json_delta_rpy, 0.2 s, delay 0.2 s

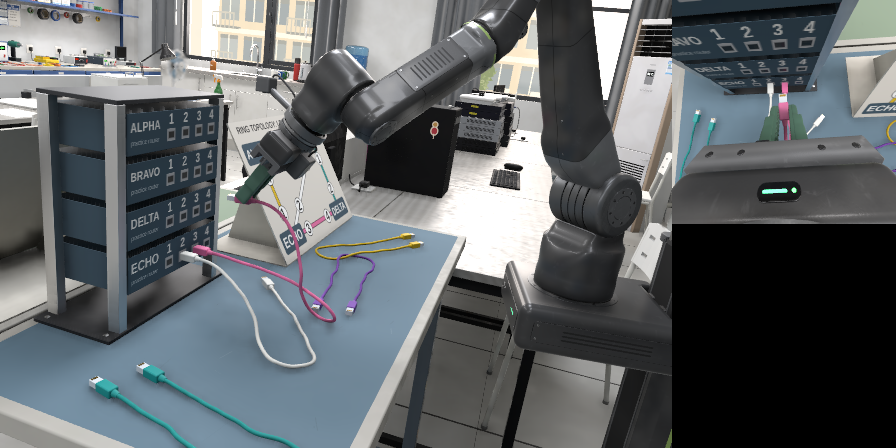R 640 266 194, 58 -7 -81, -12 -99 0, 13. Camera 374 1061 414, 15 -94 -29, -98 -18 11

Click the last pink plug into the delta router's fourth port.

{"arm": {"position": {"x": 16.5, "y": -7.5, "z": -12.7}, "grip": 0.00}}
